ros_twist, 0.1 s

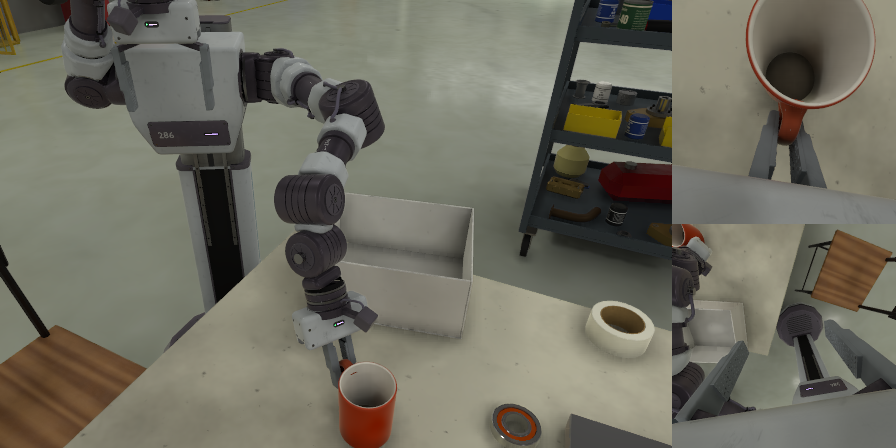R 488 69 427, 0 0 -100, 0 -100 0, 104. L 714 320 37, 37 18 -91, 43 -90 0, 14. Camera 1223 267 666, -84 6 -54, 7 100 0

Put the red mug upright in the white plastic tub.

right_twist: {linear: {x: 0.003, y: -0.005, z: 0.024}, angular: {x: 0.00, y: 0.00, z: 0.00}}
right_gripper: {position: 0.104}
left_twist: {linear: {x: 0.002, y: 0.001, z: 0.025}, angular: {x: 0.00, y: 0.00, z: 0.00}}
left_gripper: {position: 0.000}
